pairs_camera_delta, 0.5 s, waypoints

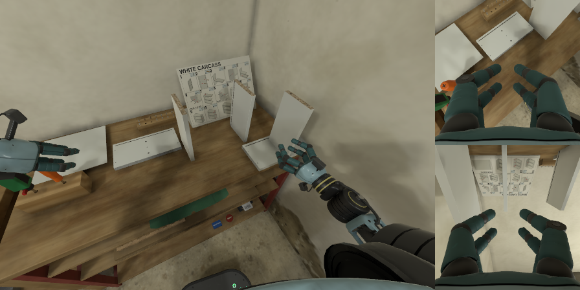R 235 12 556, -45 -66 60, -89 33 -30, 38, tips 19 -27 131, 19 27 131, -19 27 131, -19 -27 131. L -400 30 432, 16 10 98, 96 20 -18, 20, tips 19 18 131, 19 -18 131, -19 -18 131, -19 18 131. Base. Head -16 48. Camera 608, 0 -67 -74

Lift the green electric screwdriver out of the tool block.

R: position x=+2 y=+0 z=+0 rotation rx=+0.1 ry=+0.0 rz=+0.1 grip=+1 thumb thumb_x=+0 thumb_y=+0 thumb_z=+0 index index_x=+0 index_y=+0 index_z=+1 middle middle_x=+0 middle_y=+1 middle_z=+0 ring ring_x=+0 ring_y=+0 ring_z=+0 | L: position x=+3 y=-1 z=-1 rotation rx=+0.1 ry=-0.1 rz=+0.0 thumb thumb_x=+0 thumb_y=+0 thumb_z=+0 index index_x=+0 index_y=+1 index_z=+1 middle middle_x=+0 middle_y=+0 middle_z=+0 ring ring_x=+0 ring_y=+1 ring_z=+0 | base forward=+63 left=-38 turn_left=-9.5
